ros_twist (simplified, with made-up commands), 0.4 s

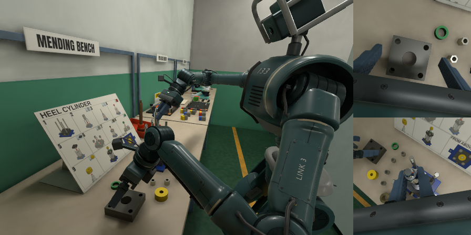R 489 31 220, 45 47 -76, 73 -69 0, 21. L 487 298 70, 50 0 -87, 0 -100 0, 107. Base. Camera 255 674 430, 22 -93 -30, -97 -24 5

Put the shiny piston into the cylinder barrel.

right_twist: {linear: {x: -0.001, y: -0.001, z: -0.025}, angular: {x: 0.00, y: 0.00, z: 0.00}}
right_gripper: {position: 0.000}
left_twist: {linear: {x: 0.000, y: 0.000, z: 0.000}, angular: {x: 0.00, y: 0.00, z: 0.00}}
left_gripper: {position: 0.107}
cmd_vel: {linear: {x: 0.000, y: 0.000}, angular: {z: 0.000}}
